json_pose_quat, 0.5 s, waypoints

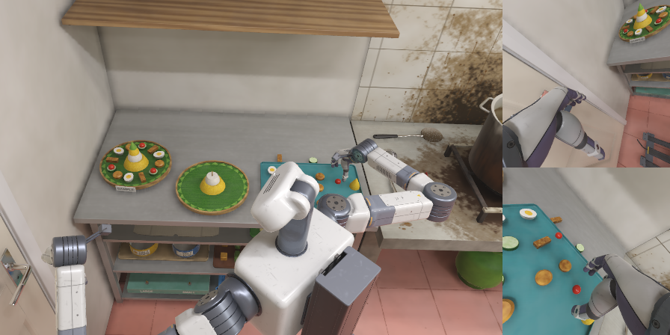R 284 -634 87, 0 1 -100, 87 -50 0, 71, tips 15 4 124, 24 90 126, 7 90 126, -10 40 66, -22 39 60. L 492 386 245, 0 0 -100, -100 0 0, 96, tips 15 12 123, 21 -106 124, 4 -106 125, -13 -107 122, -28 -104 102. Base. Camera -299 550 1268, 49 -54 -68, -72 -70 4
{"right": {"position": [0.284, -0.634, 0.087], "rotation": [0.003, -0.866, -0.501, -0.001], "gripper": 0.071, "thumb": [0.015, 0.004, 0.124], "index": [0.024, 0.090, 0.126], "middle": [0.007, 0.090, 0.126], "ring": [-0.010, 0.040, 0.066], "little": [-0.022, 0.039, 0.060]}, "left": {"position": [0.492, 0.386, 0.245], "rotation": [0.001, 0.707, -0.707, 0.000], "gripper": 0.096, "thumb": [0.015, 0.012, 0.123], "index": [0.021, -0.106, 0.124], "middle": [0.004, -0.106, 0.125], "ring": [-0.013, -0.107, 0.122], "little": [-0.028, -0.104, 0.102]}, "base": [0.000, 0.000, 0.000]}

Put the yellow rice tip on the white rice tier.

{"right": {"position": [0.227, -0.683, 0.077], "rotation": [0.002, -0.905, -0.425, 0.003], "index": [0.024, 0.091, 0.126], "middle": [0.007, 0.091, 0.126], "ring": [-0.010, 0.041, 0.066], "little": [-0.021, 0.039, 0.059]}}
